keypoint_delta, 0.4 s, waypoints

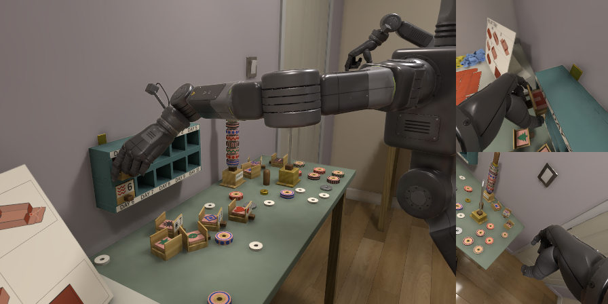R 531 95 1410, 0 100 0, -94 0 34, 35, tips 15 13 124, 15 81 126, 6 43 74, -10 40 66, -22 39 59. L -242 276 760, -43 86 27, 52 -1 85, 44, tips 15 -6 124, 15 -87 125, 6 -44 73, -9 -40 63, -22 -40 56. Base. Camera 499, 0 29 96, 100 1 0

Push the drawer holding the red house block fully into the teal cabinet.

R501500499504499499495499502t499500500i500500500m500501499r500500500l500500500 L547499490515499511499500512t500500500i500499500m500500501r500500502l501500503 B500500500
